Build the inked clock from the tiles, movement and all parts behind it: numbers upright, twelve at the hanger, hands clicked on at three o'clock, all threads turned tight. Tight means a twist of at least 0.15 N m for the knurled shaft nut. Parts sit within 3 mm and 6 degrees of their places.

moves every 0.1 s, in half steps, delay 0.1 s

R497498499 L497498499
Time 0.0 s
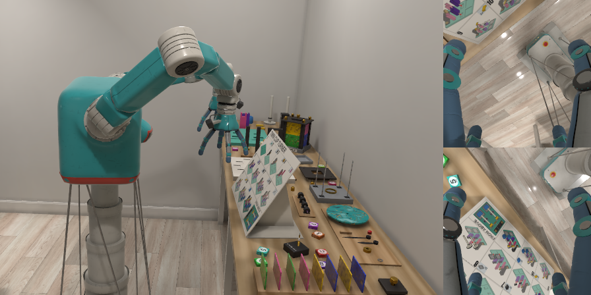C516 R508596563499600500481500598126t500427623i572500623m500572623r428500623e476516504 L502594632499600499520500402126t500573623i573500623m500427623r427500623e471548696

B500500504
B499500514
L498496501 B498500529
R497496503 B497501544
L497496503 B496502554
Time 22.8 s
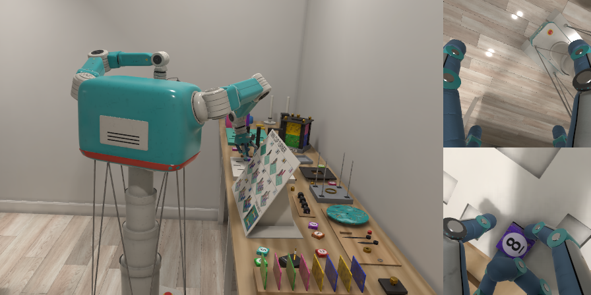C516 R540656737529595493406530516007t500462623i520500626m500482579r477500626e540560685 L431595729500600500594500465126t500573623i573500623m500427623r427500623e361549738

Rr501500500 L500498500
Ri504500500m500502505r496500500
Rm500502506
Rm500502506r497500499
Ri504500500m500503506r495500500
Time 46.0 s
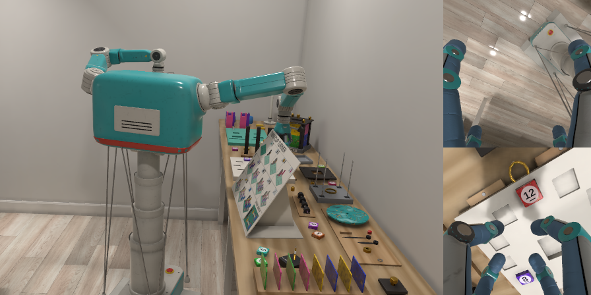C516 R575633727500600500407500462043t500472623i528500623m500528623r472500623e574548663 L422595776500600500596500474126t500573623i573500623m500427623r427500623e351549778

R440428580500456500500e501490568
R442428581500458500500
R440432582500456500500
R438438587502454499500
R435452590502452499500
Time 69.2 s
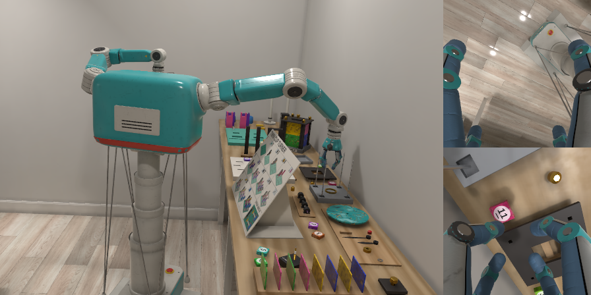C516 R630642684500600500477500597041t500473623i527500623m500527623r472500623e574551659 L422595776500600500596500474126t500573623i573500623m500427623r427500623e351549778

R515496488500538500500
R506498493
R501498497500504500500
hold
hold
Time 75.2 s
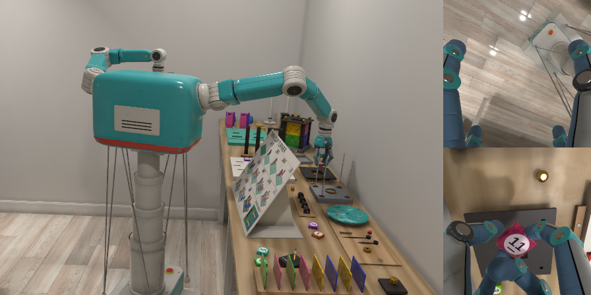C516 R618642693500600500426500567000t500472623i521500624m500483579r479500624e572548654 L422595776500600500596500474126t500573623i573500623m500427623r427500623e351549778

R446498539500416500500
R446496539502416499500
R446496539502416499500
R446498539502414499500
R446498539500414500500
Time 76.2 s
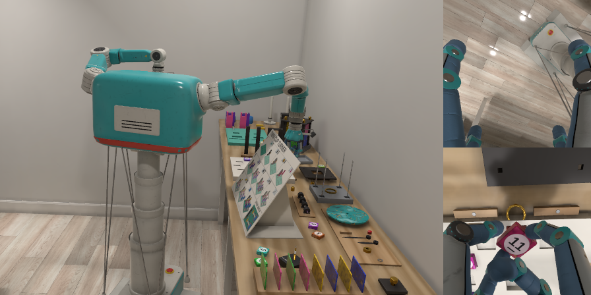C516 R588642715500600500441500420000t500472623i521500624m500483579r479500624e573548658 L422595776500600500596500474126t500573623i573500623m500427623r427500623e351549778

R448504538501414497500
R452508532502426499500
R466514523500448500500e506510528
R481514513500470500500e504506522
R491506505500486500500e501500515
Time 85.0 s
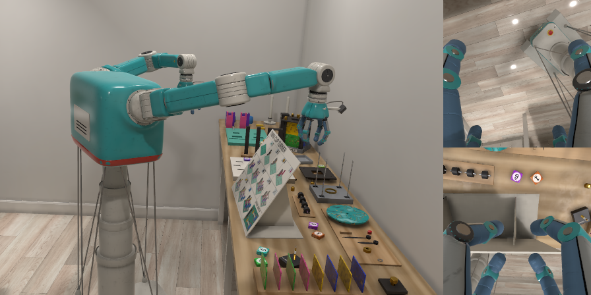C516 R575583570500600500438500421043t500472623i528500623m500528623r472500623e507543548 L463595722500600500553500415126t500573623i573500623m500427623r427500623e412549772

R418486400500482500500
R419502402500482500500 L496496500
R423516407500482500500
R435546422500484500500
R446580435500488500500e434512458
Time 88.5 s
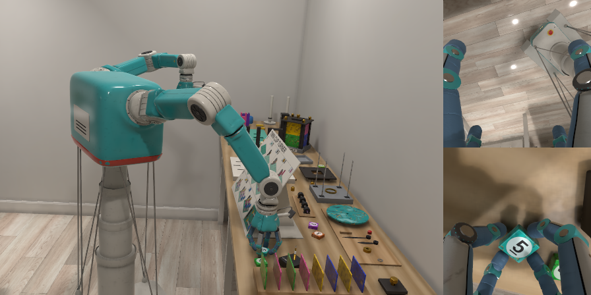C516 R541661529501600500460500408035t500476623i523500623m500525623r477500623e494552533 L462595722500600500553500415126t500573623i573500623m500427623r427500623e412549772

Rt500504500i495500500m500495500r506500500
Rt500504500i500500499m500501500r501500499
Rt500504500i500500499m500501500
Rt500501500i495500499m500496499r506500498
Rt500504498i489500496m500489496r512500496
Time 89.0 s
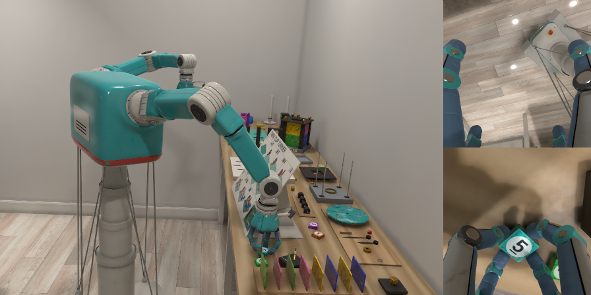C516 R541661529501600500460500408030t500481623i523500623m500524623r479500624e494552533 L462595722500600500553500415126t500573623i573500623m500427623r427500623e412549772

Rt500507497i484500494m500484494r516500494
Rt500508496i484500493m500484494r517500493
R500490500m500485494
R498466501
R498434501
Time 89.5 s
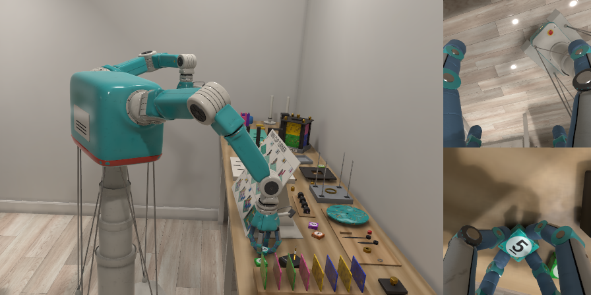C516 R541660529500600500460500408027t500481623i521500623m500522623r481500624e494551533 L463595722500600500553500415126t500573623i573500623m500427623r427500623e412549772

R495400504e435470468
R492380507
R490372512500498500500
R489372521
R486372526500498500500
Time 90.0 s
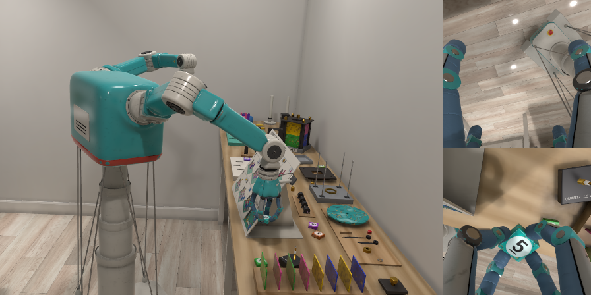C516 R539628533501600500461501408027t500481623i521500623m500522623r481500624e474543524 L462595722500600500553500415126t500573623i573500623m500427623r427500623e412549772

R478386538498496501500
R465420566499494503500e468496493
R456454595501492502500e479502495
R453486611500490500500e496500500
R453504615500490500500e514500503
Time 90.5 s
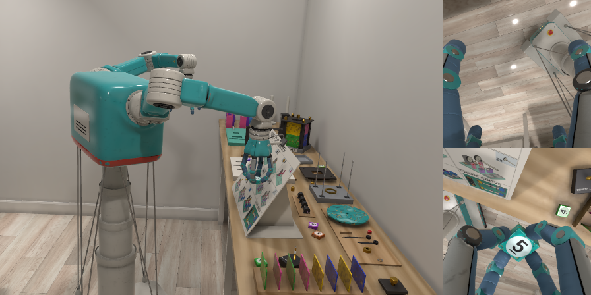C516 R530610553501600499467500406027t500481623i521500623m500522623r481500624e466542522 L462595722500600500553500415126t500573623i573500623m500427623r427500623e412549772

R456512618501492502500
R461512621503492501500
R464512622503490501500
R468510622500490500500i485501494r516501493
R473510625500490500500i485501494r516501493
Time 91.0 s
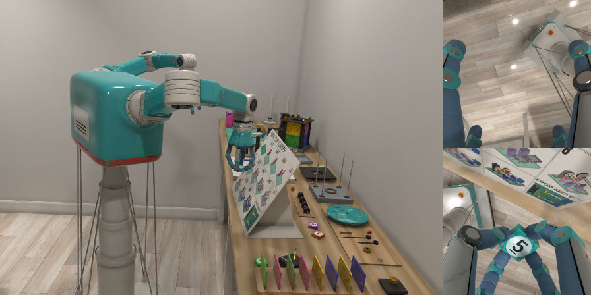C516 R520614586501600500475500403027t500481623i521500623m500522623r481500624e481543528 L462595722500600500553500415126t500573623i573500623m500427623r427500623e412549772

R478510625500492500500i485501494r516501493
R482510626500492500500i485501494r516501493
R487510626503490501500i485501494r516501493e606522591
R492510624503490501500i485501494r516501493e596520603
R495510625500490500500i485501494r516501493e587520615
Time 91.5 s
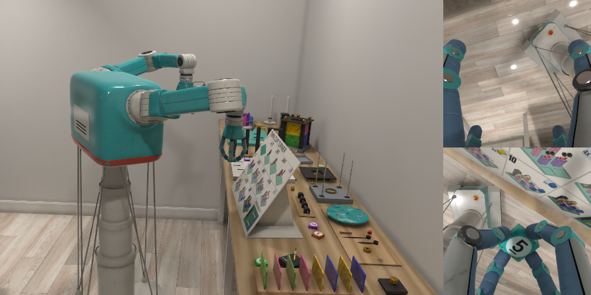C516 R516617620500600500484500401027t500481623i521500623m500522623r481500624e510548550 L463595722500600500553500415126t500573623i573500623m500427623r427500623e412549772

R499510626500490500500i485502494r516502493e573522624
R504510626502490499500i485502494r516502493e557520626
R508514625502492499500i485502494r516502493
R512518626500492500500i485502494r515502493
R517530622500490500500i485502494r515502493
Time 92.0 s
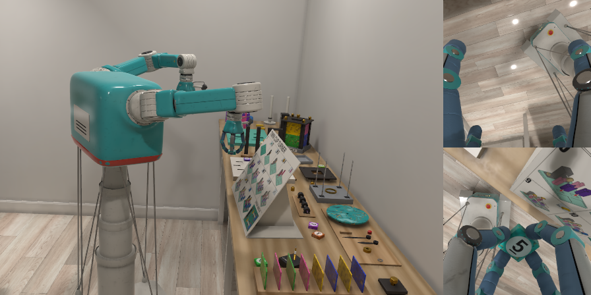C516 R519622655500600499492499400027t500481623i521500624m500522623r481500624e525555584 L462595722500600500553500415126t500573623i573500623m500427623r427500623e412549772

R519542616502490499500i485502494r515502493
R521554609502492499500i485502493m501485493r515502493
R523562604502492499500i485502493m501485493r515502493
R527564603502492499500i485502493m501485493r515502493
R528562594502492499500i485502494m501486494r515502493
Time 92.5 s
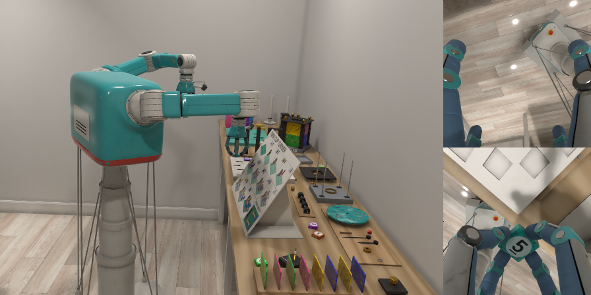C516 R525637685499600499500499400027t500481623i521500623m500522623r481500624e524567615 L463595722500600500553500415126t500573623i573500623m500427623r427500623e412549772

R521554569i485502494m501486494r515502493
R513542540502496499500i485502494m501486494r515502493
R506520517i485502494m501486494r515502493
Ri485502494m501486494r515502493
Ri485502494m501486494r515502493
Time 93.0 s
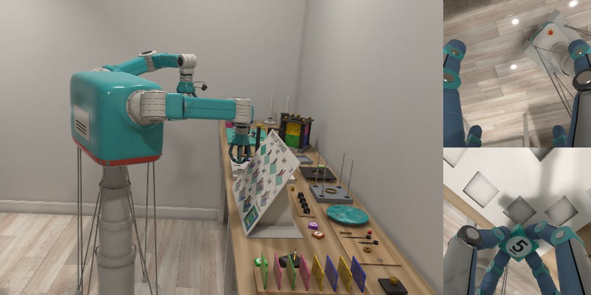C516 R528646695500600500503500400027t500481623i521500624m500522623r481500624e519574626 L463595722500600500553500415126t500573623i573500623m500427623r427500623e412549772

Ri485502493r515502493
Ri485502493r515502493
Ri485502493r515502493
R506508504499500498500i485502494m501486494r515502493
R513524512499502498500i485502494m501486494r515502493
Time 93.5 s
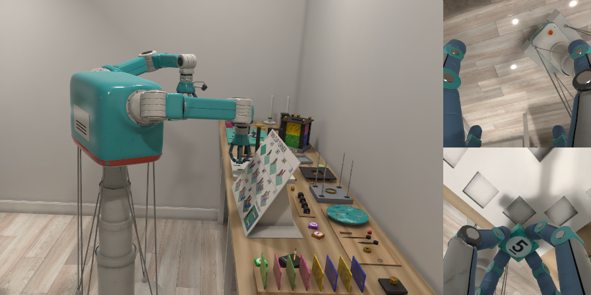C516 R529647696500600500503500400027t500481623i521500623m500522623r481500624e519575626 L463595722500600500553500415126t500573623i573500623m500427623r427500623e412549772

R514536514i485502494m501486494r515502493
R513538512i485502493m501485493r515502493
R507532508i485502493m501485493r515502493
R501522502i485502493m501486493r515502493
R499510498i485502494m501486494r515502493
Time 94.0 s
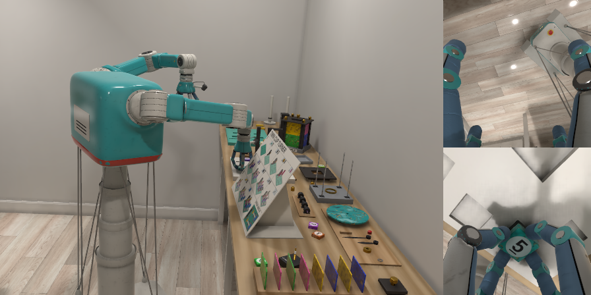C516 R532657698500600500503500400027t500481623i521500623m500522623r481500624e516581631 L463595722500600500553500415126t500573623i573500623m500427623r427500623e412549772

Ri485502494m501486494r515502493
Ri485502494m501486494r515502493
Ri485502494m501486494r515502494
Ri485502494m501485494r515502494
Rt500505498i490502496m501490496r510502496
Rt500501499i498500499m500498499r502500499
Rt500499500i501500500m500501500r499500500
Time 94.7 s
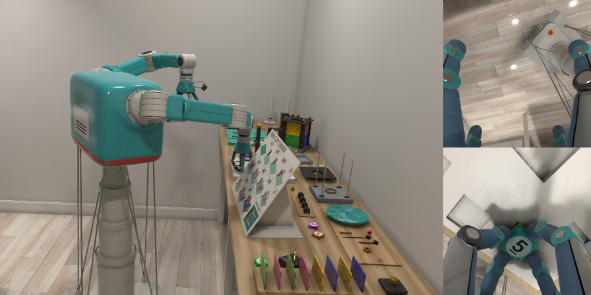C516 R532657698500600500503500400028t500481623i521500624m500522623r481500624e516581631 L462595722500600500553500415126t500573623i573500623m500427623r427500623e412549772

Rt500498500i502500500m500502500r498500500
Rt500496500i503500500m500503500r496500500
Rt500494500i506500500m500505500r493500500
Rt500494500i506500500m500506500r491500500
Ri506500500m500506500r491500500
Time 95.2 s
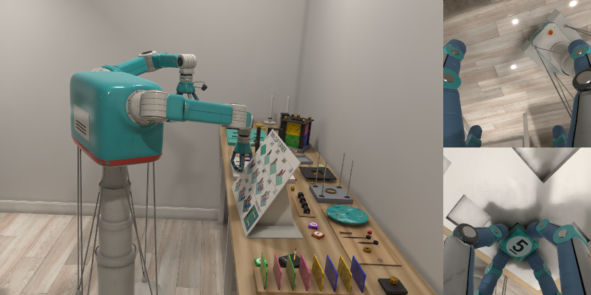C516 R532657698501600500503500400037t500476623i525500623m500526623r477500623e516581631 L463595722500600500553500415126t500573623i573500623m500427623r427500623e412549772

R498498501i505500500m500505500r493500500
Rm500504500r495500500
R497492499
R497472499
R499452498i499500500m500499500r501500500
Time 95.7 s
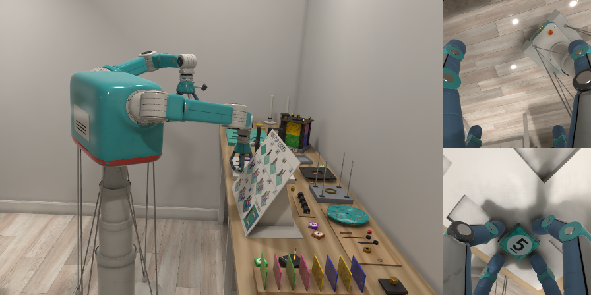C516 R532657698500600500503500400045t500473623i530500623m500531623r469500623e516581631 L463595722500600500553500415126t500573623i573500623m500427623r427500623e412549772

R499444498i498500500m500497500r503500500
R499450498m500496500
R498470501i498500500r503500500
hold
hold
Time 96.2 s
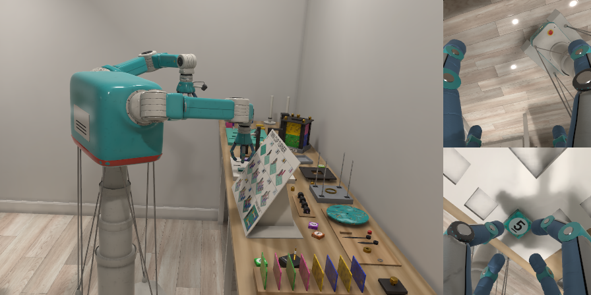C516 R532646698501600500502500400042t500473623i528500623m500528623r472500623e518575630 L463595722500600500553500415126t500573623i573500623m500427623r427500623e412549772

hold
R493480481t500499500m500501500r499500500
R486460461i501500500
R480442433500498500500
R471434410
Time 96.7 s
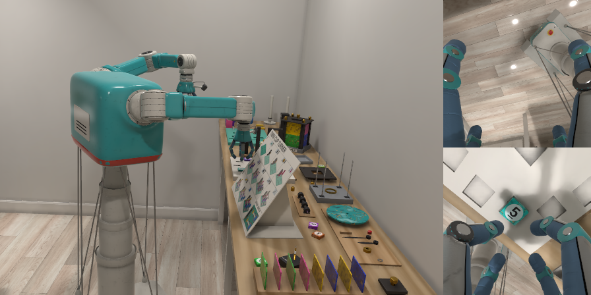C516 R529639691501600500503500400043t500472623i528500623m500528623r472500623e522569620 L463595722500600500553500415126t500573623i573500623m500427623r427500623e412549772

R469430398500498500500
R470432394500496500500
R473438391498496501500e507452397
R473446386e498454390
R476464381498496501500e490468386
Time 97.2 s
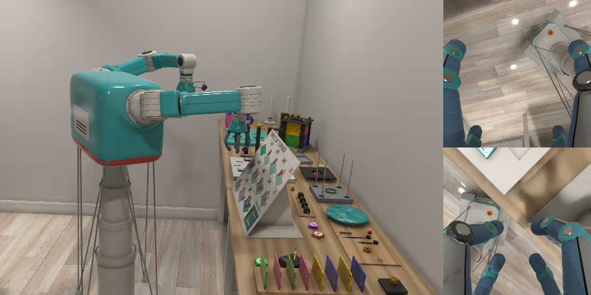C516 R523624666501600500506500400044t500472623i529500623m500529623r471500623e526559597 L463595722500600500553500415126t500573623i573500623m500427623r427500623e412549772

R479482378e481476384
R482498377498496501500
R484506374499496503500
R488508374501496502500
R491508376500496500500
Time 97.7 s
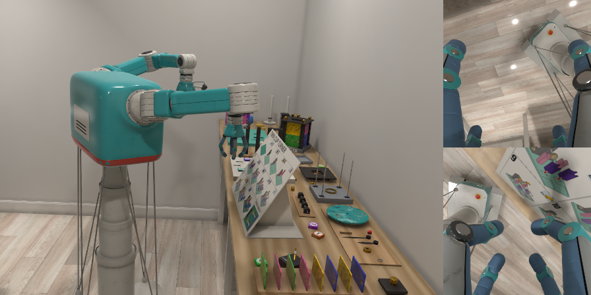C516 R517622629500600500509500400044t500472623i529500623m500529623r471500623e516552558 L463595722500600500553500415126t500573623i573500623m500427623r427500623e412549772

R494510374
R499510375498496501500
R503508375
R505508375500496500500
R509510375
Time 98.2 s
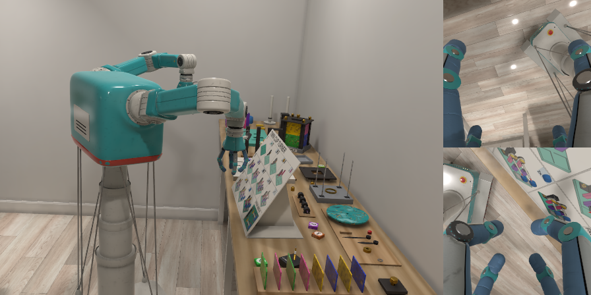C516 R517625595500600500513500401044t500472623i529500623m500529623r471500623e491545533 L463595722500600500553500415126t500573623i573500623m500427623r427500623e412549772

R514508376500496500500e404478452
R518508376
R522508379500496500500
R525510376
R527510377500496500500
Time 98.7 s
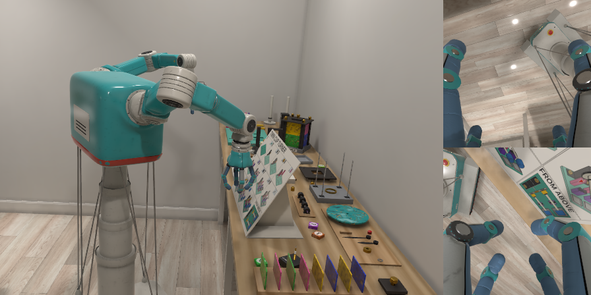C516 R521627565500600500515500401044t500472623i529500623m500529623r471500623e473541525 L462595722500600500553500415126t500573623i573500623m500427623r427500623e412549772

R530510378500494500500
R535510381e492506495
R538514382499496498500e508512497
R540518383499496498500e522516501
R541524387498496501500e536520504
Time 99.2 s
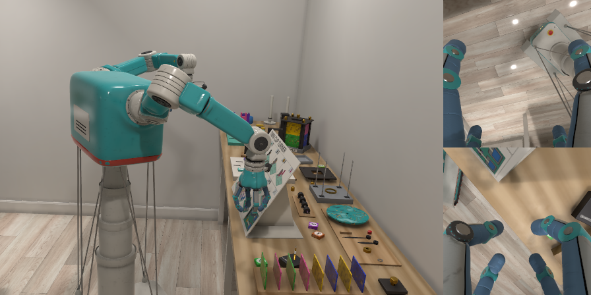C516 R531632529500600501519501402044t500472623i529500623m500529623r471500623e469541523 L462595722500600500553500415126t500573623i573500623m500427623r427500623e412549772

R541530398498496501500
R529540430
R515546465499498498500
R504530488
hold
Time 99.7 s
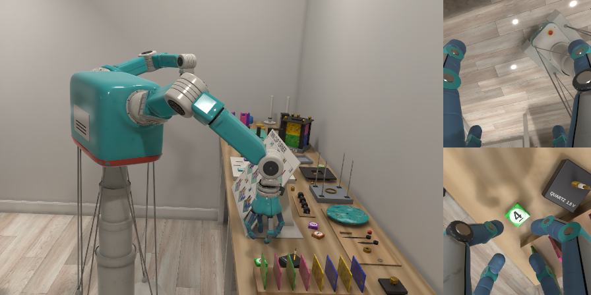C516 R538642513500600500521500402044t500472623i529500623m500529623r471500623e480546526 L463595722500600500553500415126t500573623i573500623m500427623r427500623e412549772

hold
R498498501
Rm500498500
hold
Rm500494498
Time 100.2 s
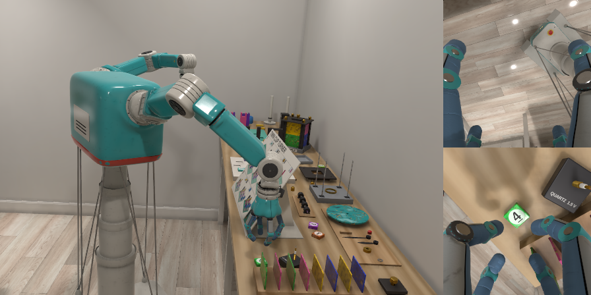C516 R538642513500600500521500402043t500472623i529500623m500528623r471500623e480546526 L462595722500600500553500415126t500573623i573500623m500427623r427500623e412549772

hold
Rm500494498
Rm500495498
Rm500495498
Rm500495498
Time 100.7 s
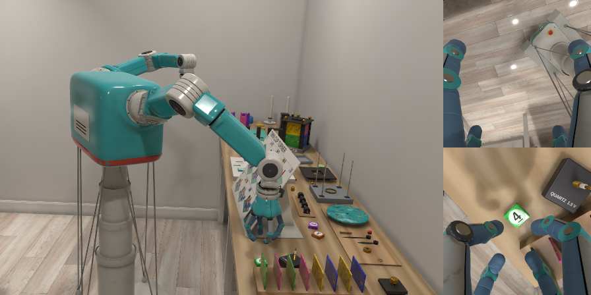C516 R538642513500600500521500402036t500472623i529500623m500521620r471500623e480546526 L462595722500600500553500415126t500573623i573500623m500427623r427500623e412549772

Rm500495498
Rm500495497
Rm500495497
Rm500495497
Rm500495497
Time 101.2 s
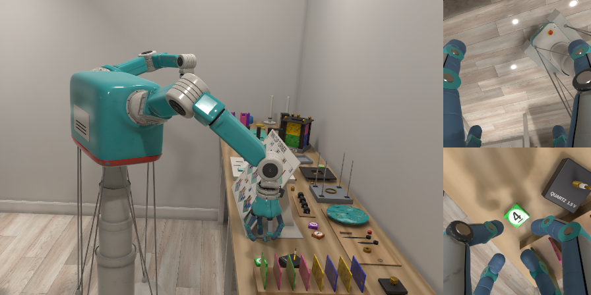C516 R538642513500600500521500402028t500472623i529500623m500513617r471500623e480546526 L462595722500600500553500415126t500573623i573500623m500427623r427500623e412549772

R500500500m500493496
R498518501m500493496
R499540503m500494496
R499562503m500494495
R499576503500502500500m500494495
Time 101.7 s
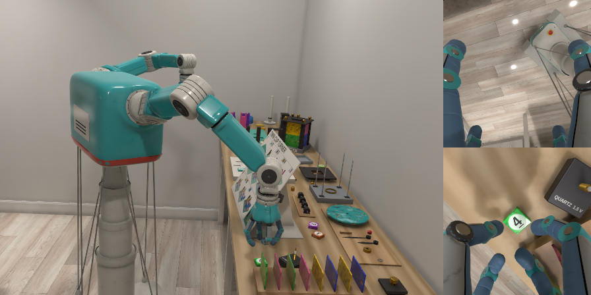C516 R537650513500600500521500402020t500472623i529500623m500505611r471500623e486548528 L462595722500600500553500415126t500573623i573500623m500427623r427500623e412549772

R498566501m500494495
R498546501m500494495
R497522499m500495495
Rm500495495
R500498500m500495494
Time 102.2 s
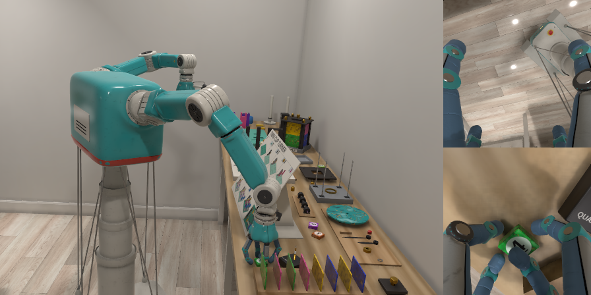C516 R537661513500600500520500402012t500472623i529500623m500497604r471500623e493553532 L462595722500600500553500415126t500573623i573500623m500427623r427500623e412549772

Rm500495494
Rm500495494
Rm500496494
Ri497500501m500496494r503500501
Rm500496494
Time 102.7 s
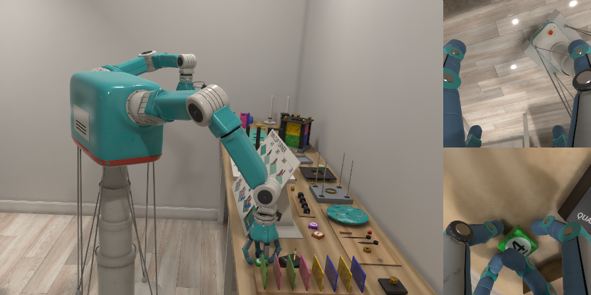C516 R537661514500600500520500402006t500472623i529500623m500491596r471500623e493553532 L462595722500600500553500415126t500573623i573500623m500427623r427500623e412549772

Ri497500501m500496494r503500501
Ri496500500m500497494r504500500
Ri495500500m500497494r505500500
Ri495500500m500497494r505500500
Ri494500499m500497494r505500500
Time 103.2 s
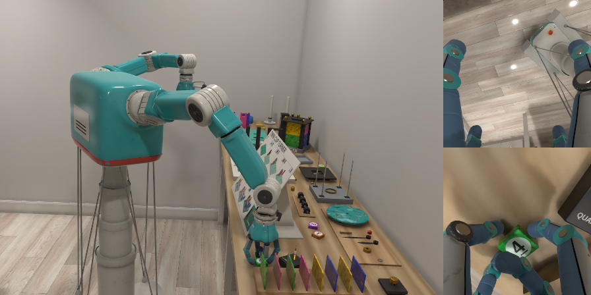C516 R537661514500600500520500402001t500472623i523500624m500486587r477500624e493553532 L462595722500600500553500415126t500573623i573500623m500427623r427500623e412549772

Rm500497494r505500499
Ri495500499m500498494r505500499
Ri493500497r507500497
Ri492500497m500499497r508500497
hold
